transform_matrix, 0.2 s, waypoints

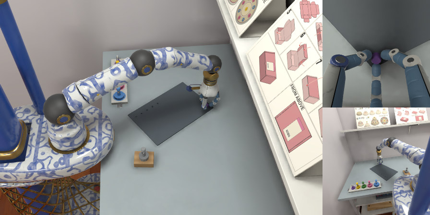R 659 201 22, 0 0 -100, 50 86 0, 21, tips 0 -18 147, 16 9 147, -17 10 146. Base. Camera 337 -819 1220, 7 65 -76, 99 -10 0
matrix: -0.865 0.502 0.002 0.659 0.502 0.865 -0.003 0.201 -0.003 -0.002 -1.000 0.022; gripper: 0.021; thumb: 0.000 -0.018 0.147; index: 0.016 0.009 0.147; middle: -0.017 0.010 0.146
base: 0.000 0.000 0.000

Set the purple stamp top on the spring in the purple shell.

matrix: -0.865 0.502 0.002 0.659 0.502 0.865 -0.003 0.201 -0.004 -0.001 -1.000 0.023; gripper: 0.002; thumb: 0.000 -0.013 0.147; index: 0.011 0.006 0.147; middle: -0.013 0.008 0.146
